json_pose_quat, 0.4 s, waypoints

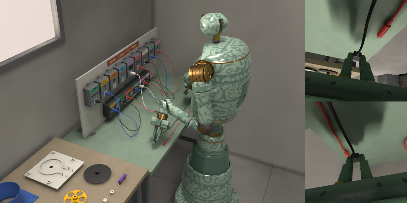R 255 -345 63, -1 -64 -77, 100 -1 -1, 17. L 258 326 64, 1 64 -77, -100 1 -1, 17. Base. Camera -445 1789 1290, 38 -77 -51, -90 -45 0
{"right": {"position": [0.255, -0.345, 0.063], "rotation": [0.239, 0.665, 0.664, -0.245], "gripper": 0.017}, "left": {"position": [0.258, 0.326, 0.064], "rotation": [0.244, -0.664, 0.666, 0.238], "gripper": 0.017}, "base": [0.000, 0.000, 0.000]}

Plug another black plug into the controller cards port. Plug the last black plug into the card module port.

{"right": {"position": [0.254, -0.345, 0.066], "rotation": [0.239, 0.665, 0.663, -0.246], "gripper": 0.000}, "left": {"position": [0.258, 0.326, 0.067], "rotation": [0.244, -0.664, 0.665, 0.239], "gripper": 0.000}}
